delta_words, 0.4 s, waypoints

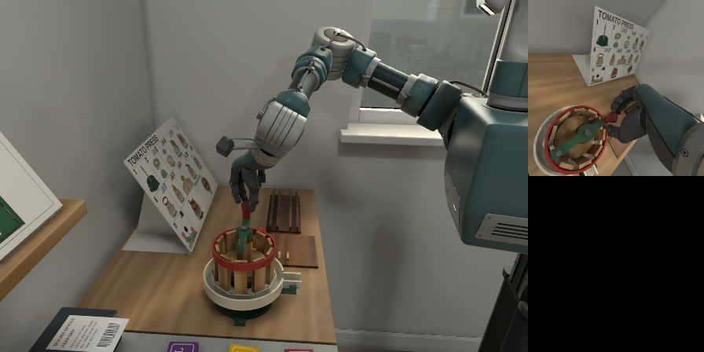R -30 385 709, 0 100 0, -50 0 87, 30, tips 15 25 124, 24 69 125, 7 69 126, -10 40 66, -21 39 60. Base. Camera 609, 1 42 91, 100 -2 0

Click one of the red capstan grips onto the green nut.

R down 4 tipaway 0 close 25t500508500i500492500m500495499r500500499l500500500 B500500500
